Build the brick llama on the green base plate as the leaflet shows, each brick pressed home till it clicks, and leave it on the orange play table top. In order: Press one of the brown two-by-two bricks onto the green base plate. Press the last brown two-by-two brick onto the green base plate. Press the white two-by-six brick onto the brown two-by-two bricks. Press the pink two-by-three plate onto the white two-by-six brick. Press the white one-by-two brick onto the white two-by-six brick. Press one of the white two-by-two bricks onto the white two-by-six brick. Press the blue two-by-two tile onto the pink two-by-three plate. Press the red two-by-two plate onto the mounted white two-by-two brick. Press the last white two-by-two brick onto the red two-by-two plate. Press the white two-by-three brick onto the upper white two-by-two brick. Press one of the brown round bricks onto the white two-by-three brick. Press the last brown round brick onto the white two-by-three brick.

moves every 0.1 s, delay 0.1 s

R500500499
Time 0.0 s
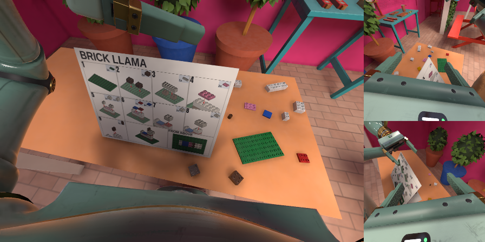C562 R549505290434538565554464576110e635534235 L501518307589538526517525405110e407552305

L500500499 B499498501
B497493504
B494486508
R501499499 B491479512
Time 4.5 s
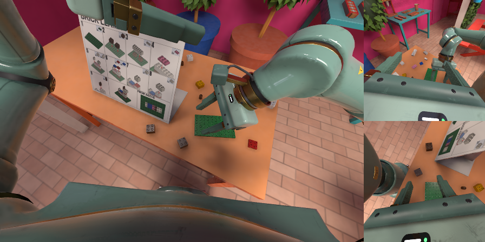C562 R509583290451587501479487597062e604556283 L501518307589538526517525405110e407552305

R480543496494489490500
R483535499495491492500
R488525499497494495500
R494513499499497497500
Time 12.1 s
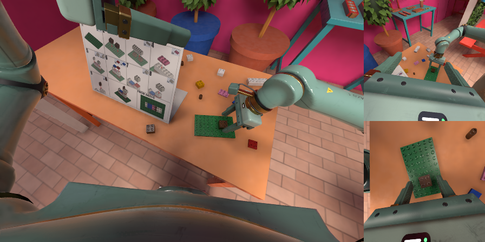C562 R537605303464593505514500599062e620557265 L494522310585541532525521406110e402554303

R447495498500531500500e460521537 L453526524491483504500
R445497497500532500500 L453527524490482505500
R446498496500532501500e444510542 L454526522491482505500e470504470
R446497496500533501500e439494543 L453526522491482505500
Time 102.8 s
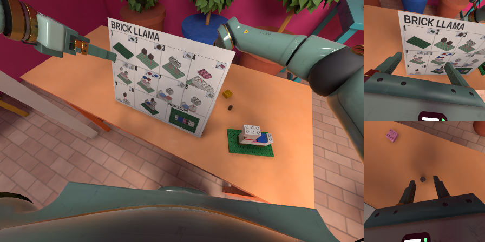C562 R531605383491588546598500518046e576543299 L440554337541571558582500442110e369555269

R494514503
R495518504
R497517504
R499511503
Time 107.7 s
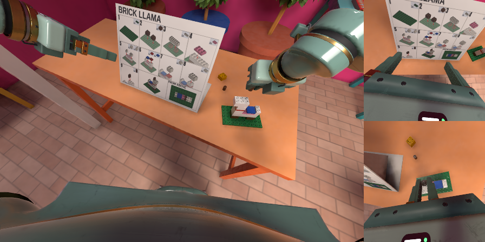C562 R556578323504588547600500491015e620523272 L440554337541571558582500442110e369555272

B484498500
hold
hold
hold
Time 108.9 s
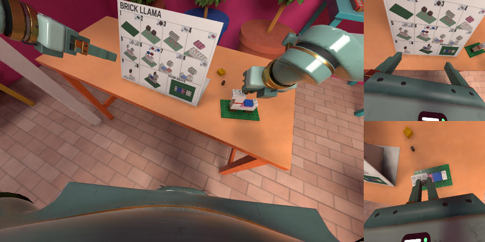C562 R555583324504588547600500491015e619525271 L440554337541571558582500442110e369555269

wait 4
R501499499
hold
hold
hold
R500503501499500500500
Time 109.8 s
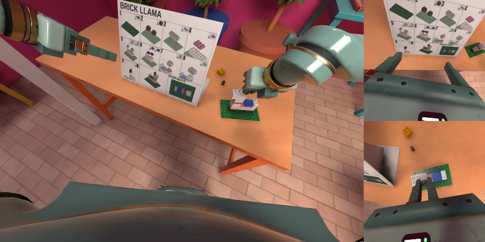C562 R555583323504588547600500491015e619525271 L440554337541571558582500442110e369555269

R500507502
R500507501499499499500
R500505500
R500504500500500500500
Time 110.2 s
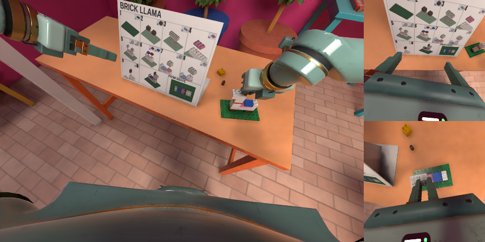C562 R555586324505589546600499492015e619526271 L440554337541571558582500442110e369555269

R500506500
R500507500
hold
hold
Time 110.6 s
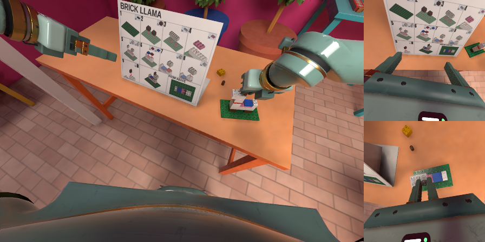C562 R555586324505588547600499491015e619527272 L440554337541571558582500442110e369555269

R500503499
R500499499
hold
R500501500
R500503500
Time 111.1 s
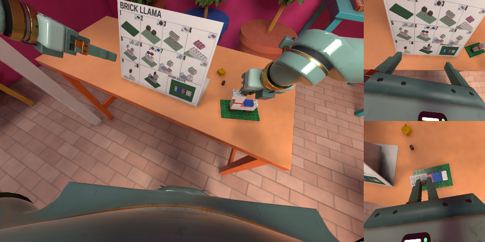C562 R555585324505589546600499491015e619526272 L440554337541571558582500442110e369555269

R500506500
R500507500
hold
hold
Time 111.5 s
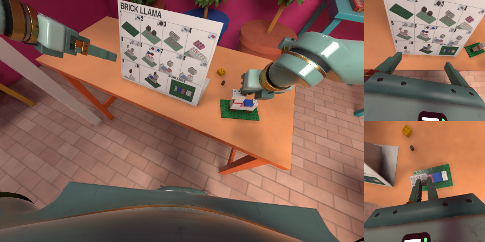C562 R555586324505588547600499491015e619527272 L440554337541571558582500442110e369555269

R500503499
R500499499
hold
R500501500
R500504500
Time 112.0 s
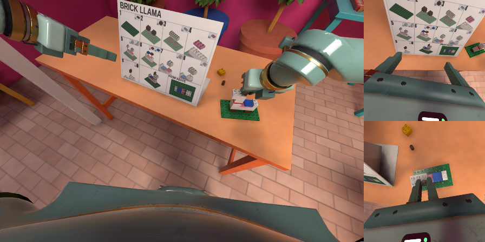C562 R555585324505589546600499491015e619526271 L440554337541571558582500442110e369555269

R500506500
R500507500
hold
R500508500
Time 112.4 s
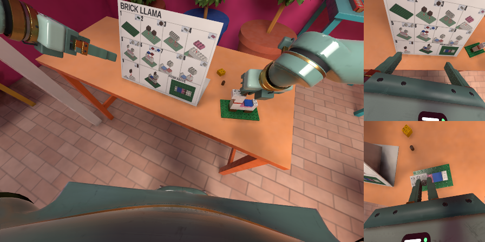C562 R555586324505588547600499491015e619527272 L440554337541571558582500442110e369555269

hold
hold
R500503499
R500499499
hold
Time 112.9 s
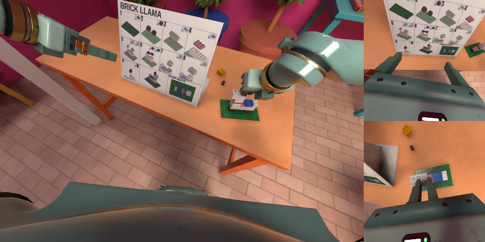C562 R555585324505588546600499491015e619526272 L440554337541571558582500442110e369555269

R500501500
R501503500
R501506500
R501507500
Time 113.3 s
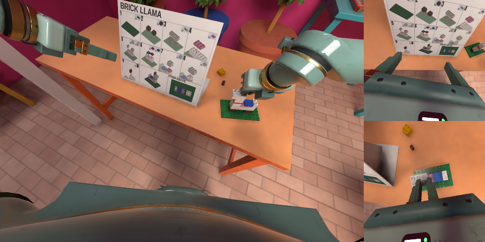C562 R555586324505588546600499491015e619527272 L440554337541571558582500442110e369555269

hold
hold
R500503499
R500499499
hold
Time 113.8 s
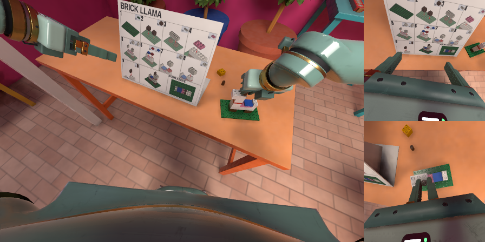C562 R555586324505588547600499491015e619527272 L440554337541571558582500442110e369555269

R501501500
R501504500
R501506500
R501507500
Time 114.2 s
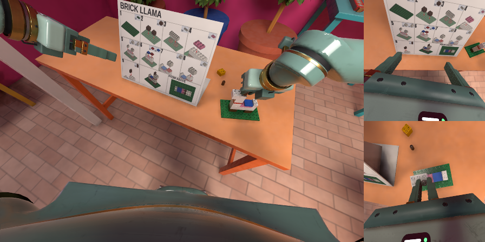C562 R555586324505589546600499491015e619527272 L440554337541571558582500442110e369555269

hold
R501508500
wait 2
R500503499
R500499499
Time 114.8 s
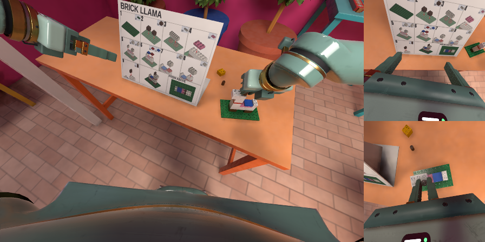C562 R555586324505588547600499491015e619527272 L440554337541571558582500442110e369556269

hold
R501501500
R500504500
R500506500
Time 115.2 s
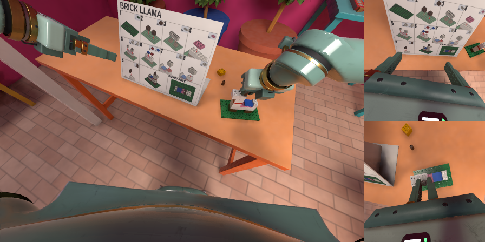C562 R555585324505589546600499491015e619527272 L440554337541571558582500442110e369555269

R500507500
hold
R501508500
Re499500501
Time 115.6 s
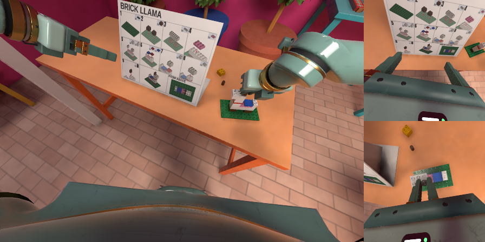C562 R555586324505588547600499491015e619527272 L440554337541571558582500442110e369555269

hold
hold
R500503499
R500499499
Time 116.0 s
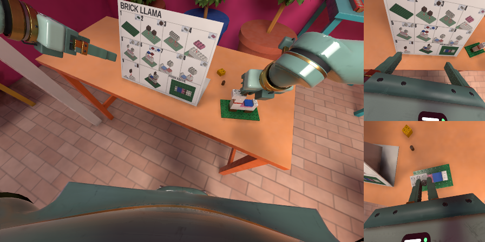C562 R555585324505588547600499491015e619526272 L440554337541571558582500442110e369555269

hold
R500501500
R500504500
R500506500
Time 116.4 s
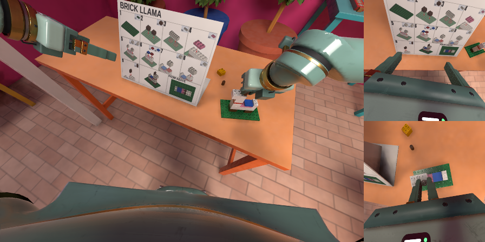C562 R555585324505589546600499491015e619526272 L440553337541571558582500442110e369555269

R500507500
hold
R501508500
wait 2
R500503499
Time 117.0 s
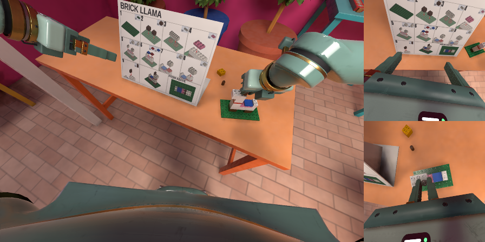C562 R555586324505588547600499491015e619526272 L440554337541571558582500442110e369555269

R500499499
hold
R500501500
R500504500
